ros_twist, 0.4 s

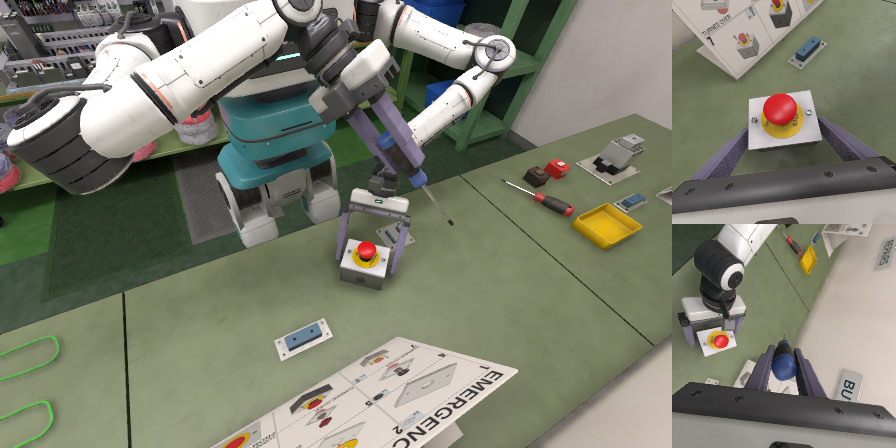R 457 35 344, 55 43 -72, 68 26 68, 35. L 429 20 31, 40 -44 -81, -74 -67 0, 123. Base. Camera 723 -274 638, -54 37 -76, 53 84 3

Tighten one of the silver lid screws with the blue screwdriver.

right_twist: {linear: {x: 0.000, y: 0.000, z: 0.000}, angular: {x: 0.00, y: 0.00, z: 0.00}}
right_gripper: {position: 0.000}
left_twist: {linear: {x: 0.000, y: 0.000, z: 0.000}, angular: {x: 0.00, y: 0.00, z: 0.00}}
left_gripper: {position: 0.091}
cmd_vel: {linear: {x: 0.000, y: 0.000}, angular: {z: 0.000}}
